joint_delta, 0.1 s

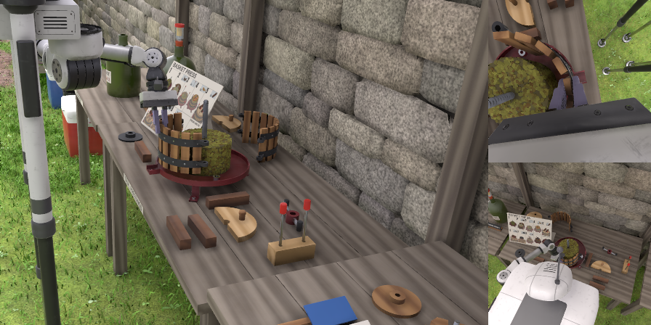R joints -106 90 95 135 74 76 63, 504 122 195, 0 -38 -92, -100 0 1, 13. Torso joints 670. Base. Camera 55 -1439 794, 40 83 -40, 91 -40 7

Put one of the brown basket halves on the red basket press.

R526490514475517490498487 B500500500
